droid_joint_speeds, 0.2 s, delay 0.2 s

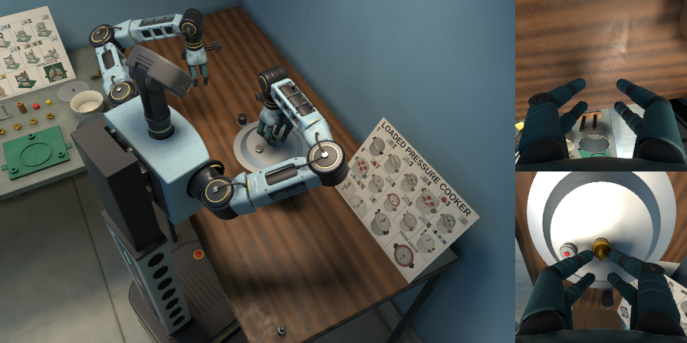R joints 111 36 -90 115 111 -99 84, 374 -97 237, -1 -8 -100, 100 -8 0, 19, tips 19 -17 131, 19 18 131, -19 17 131, -19 -17 131. L joints 107 78 -85 125 -74 106 -64, 363 296 233, 0 0 -100, -41 -91 0, 39, tips 18 28 131, 19 -28 131, -19 -27 131, -19 27 131. Torso joints 650. Base. Camera -290 -797 1282, 40 47 -78, 76 -65 0

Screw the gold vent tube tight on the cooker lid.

[-0.21, -0.03, 0.21, -0.01, -0.20, -0.03, -1.98, 0.83, 0.000, 0.000, 0.000, 0.000, 0.000, 0.000, 0.000, 0.000, 0.000, 0.000, 0.000, 0.000, 0.00, 0.00, 0.00, 0.00, 0.00, 0.00, 0.00, 0.65, 0.000, 0.000, 0.000, 0.000, 0.000, 0.000, 0.000, 0.000, 0.000, 0.000, 0.000, 0.000, 0.001, 0.000, 0.000, 0.00]
